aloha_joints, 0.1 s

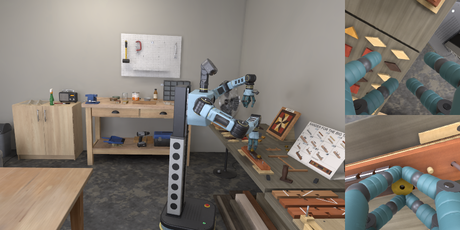R joints 66 20 -79 96 -113 94 160, 436 -21 77, 0 0 -100, -5 100 0, 0, tips 19 -6 132, 19 5 131, -19 7 132, -19 -1 129. L joints 121 63 -92 113 114 -107 100, 393 251 347, 0 -1 -100, -69 -73 0, 48, tips 19 32 131, 19 -32 131, -19 -13 131, -19 12 131. Torso joints 680. Base. Camera 236 -1767 660, -22 95 -21, 97 23 4
[2.119, 1.095, -1.612, 1.973, 1.988, -1.869, 1.753, 0.43, 0.019, 0.032, 0.131, 0.019, -0.032, 0.131, -0.019, -0.013, 0.131, -0.019, 0.012, 0.131, 1.149, 0.354, -1.372, 1.673, -1.964, 1.647, 2.785, 0.00, 0.019, -0.006, 0.132, 0.019, 0.005, 0.131, -0.019, 0.007, 0.132, -0.019, -0.001, 0.129, 0.680, 0.000, 0.000, 0.000]

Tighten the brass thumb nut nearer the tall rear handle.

[2.119, 1.095, -1.611, 1.973, 1.988, -1.869, 1.753, 0.43, 0.019, 0.032, 0.131, 0.019, -0.032, 0.131, -0.019, -0.013, 0.131, -0.019, 0.013, 0.130, 1.188, 0.363, -1.417, 1.673, -1.927, 1.614, 2.316, 0.08, 0.018, -0.014, 0.131, 0.019, 0.014, 0.131, -0.019, 0.014, 0.131, -0.019, -0.014, 0.131, 0.680, 0.000, 0.000, 0.000]
